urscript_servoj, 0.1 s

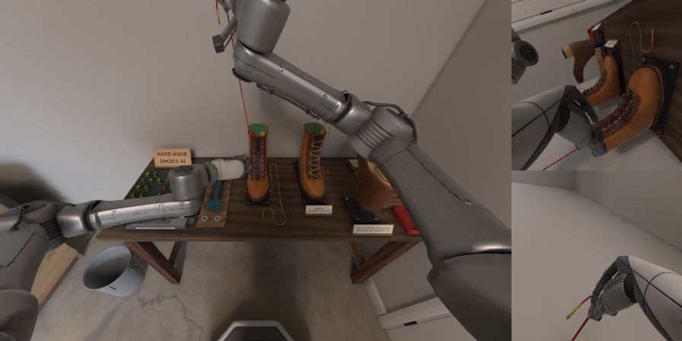R joints 85 27 -48 94 -9 -52 50, 740 89 659, 96 19 -22, 12 43 90, 0, tips 18 42 123, 20 58 125, 7 48 68, -11 47 60. L joints 47 54 -67 124 -8 -35 -3, 639 65 210, 95 -8 -31, 8 100 0, 6, tips 17 -35 122, 18 -67 124, 7 -47 79, -11 -43 71. Torso joints 672. Base. Head 0 42. Camera 140 1 617, 74 0 -67, 0 -100 0
servoj([1.4797, 0.4774, -0.8296, 1.6459, -0.1530, -0.8998, 0.8796]) # right
rq_move(255) # right
set_thumb([0.018, 0.042, 0.123]) # right
set_index([0.020, 0.058, 0.125]) # right
set_middle([0.007, 0.048, 0.068]) # right
set_ring([-0.011, 0.047, 0.060]) # right
servoj([0.8159, 0.9501, -1.1719, 2.1655, -0.1373, -0.6068, -0.0550]) # left
rq_move(241) # left
set_thumb([0.017, -0.035, 0.122]) # left
set_index([0.018, -0.067, 0.124]) # left
set_middle([0.007, -0.047, 0.079]) # left
set_ring([-0.011, -0.043, 0.071]) # left
set_torso([0.672])
set_base([0.000, 0.000, 0.0000])
set_head([0.0000, 0.7322])

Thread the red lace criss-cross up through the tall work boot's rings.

set_thumb([0.019, 0.053, 0.120]) # right
set_index([0.021, 0.050, 0.121]) # right
set_index([0.018, -0.066, 0.123]) # left
set_middle([0.006, -0.047, 0.080]) # left
set_ring([-0.011, -0.043, 0.072]) # left
set_base([0.000, 0.000, 0.0004])
